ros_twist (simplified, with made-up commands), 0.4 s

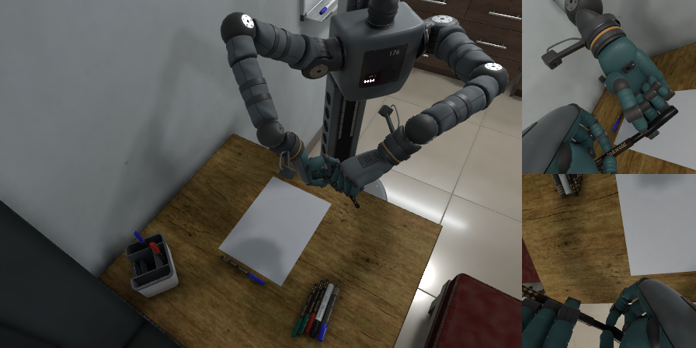R 386 -214 948, 9 97 -24, 5 -25 -97, 1, tips 19 34 107, 19 56 108, 6 45 63, -10 43 56, -22 42 51. L 446 -221 952, 7 -20 -98, -2 98 -20, 0, tips 18 -36 106, 19 -55 108, 7 -45 63, -10 -43 56, -22 -42 51. Camera 885 -458 1656, -61 6 -79, 20 98 -8

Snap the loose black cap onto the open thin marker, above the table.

right_twist: {linear: {x: 0.000, y: 0.000, z: 0.000}, angular: {x: 0.00, y: 0.00, z: 0.00}}
right_gripper: {position: 0.009}
right_thumb: {thumb_x: 0.000, thumb_y: -0.016, thumb_z: 0.000}
right_index: {index_x: -0.003, index_y: 0.020, index_z: 0.001}
right_middle: {middle_x: 0.000, middle_y: 0.000, middle_z: 0.006}
right_ring: {ring_x: 0.000, ring_y: -0.003, ring_z: 0.003}
right_little: {little_x: -0.001, little_y: -0.003, little_z: 0.003}
left_twist: {linear: {x: 0.000, y: 0.000, z: 0.000}, angular: {x: 0.00, y: 0.00, z: 0.00}}
left_gripper: {position: 0.000}
left_thumb: {thumb_x: 0.000, thumb_y: 0.005, thumb_z: 0.002}
left_index: {index_x: -0.001, index_y: -0.003, index_z: 0.005}
left_middle: {middle_x: 0.000, middle_y: 0.000, middle_z: 0.000}
left_ring: {ring_x: 0.000, ring_y: 0.000, ring_z: 0.000}
left_little: {little_x: 0.000, little_y: 0.000, little_z: 0.000}
